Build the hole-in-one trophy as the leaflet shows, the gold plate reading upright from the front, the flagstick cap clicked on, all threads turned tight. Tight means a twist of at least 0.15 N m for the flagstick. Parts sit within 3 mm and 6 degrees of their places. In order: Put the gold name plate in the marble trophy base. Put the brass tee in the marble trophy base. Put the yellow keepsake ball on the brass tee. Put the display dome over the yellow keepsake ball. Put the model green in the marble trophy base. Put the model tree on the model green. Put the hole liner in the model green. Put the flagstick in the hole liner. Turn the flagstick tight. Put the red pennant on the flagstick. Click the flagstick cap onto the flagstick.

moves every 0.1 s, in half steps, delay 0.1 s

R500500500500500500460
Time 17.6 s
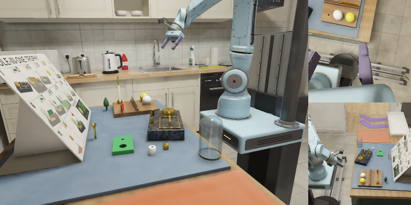C515 R509498509442573465441491580072e597435476

R496502495500492500460
R493506488500480500460
R489512478500462497460
R487514472500446497468
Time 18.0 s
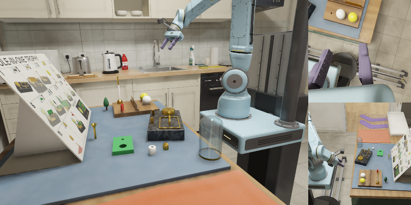C515 R508500505451574454425492566027e593435478

R484516469500436497500
R485516471500434497500
R487516470500432497500
R488516471500432497500
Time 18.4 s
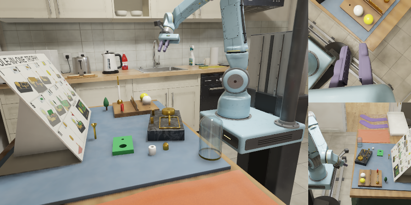C515 R505503500476575438404493528016e577437484

R487514472502434499500
R488514474502430499500
R487514477502432499500
R487516477502432499500
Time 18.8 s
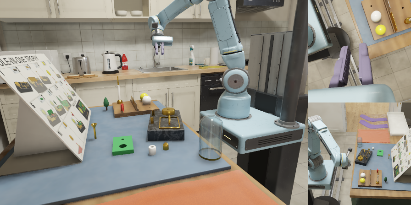C515 R503506494510576435403494477016e563440488

R489514478502434499500
R487514480502432499500
R487514480502432499500
R487514480503430500500
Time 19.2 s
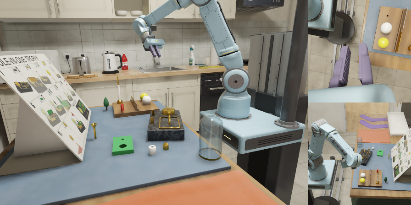C515 R500509490541576450426495432016e552445489

R487514482501432502500
R485514484501434502500
R482514483503434500500
R482514483503432500500
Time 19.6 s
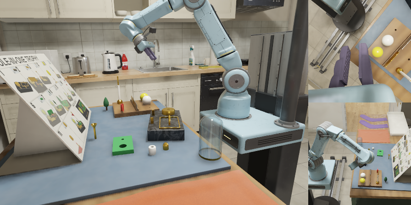C515 R497512486559577477469495405016e544449488

R482514483501432502500
R481514485501432502500
R480514483501432502500
R478514484501432502500
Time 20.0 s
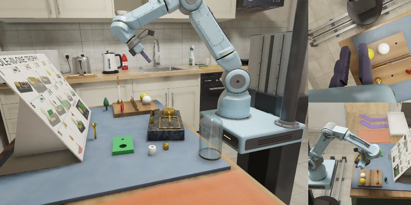C515 R492516482561578513526496404016e539451483

R478514484501432502500
R477514483502434503500
R474514482500434503500
R474514482500432503500e505496486
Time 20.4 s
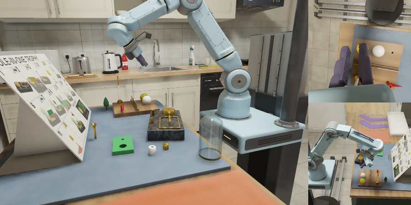C515 R487518479548579538565497424016e538451477

R474516482500432503500
R473516481500432503500
R473516478500434503500
R473518478498432504500
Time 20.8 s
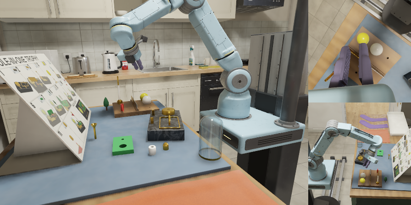C515 R482522475522580557594499466016e540450475

R473522478497432502500
R473526478498434501500
R477540480498442501500
R482560486497454502500e490506513
